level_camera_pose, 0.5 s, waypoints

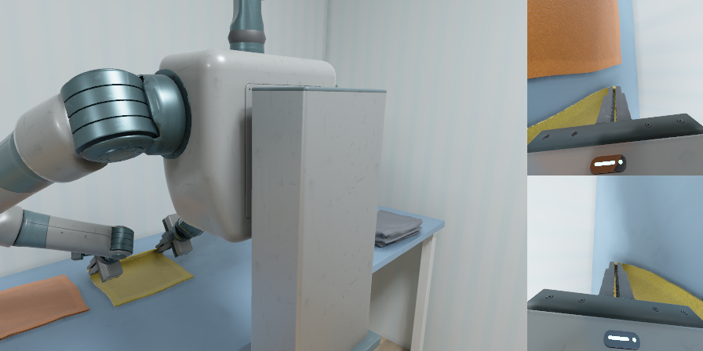R -349 524 1187, -57 58 58, 40 81 -43, 5. L -510 524 1027, -57 58 58, -41 -81 42, 5. Base. Camera 563, 0 22 98, 100 -1 0
R413631547443558558540581457005 L373631507443558558459419542005 B500500500

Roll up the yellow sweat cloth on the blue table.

R411635548436540566527592471007 L371635508436540566472408528006
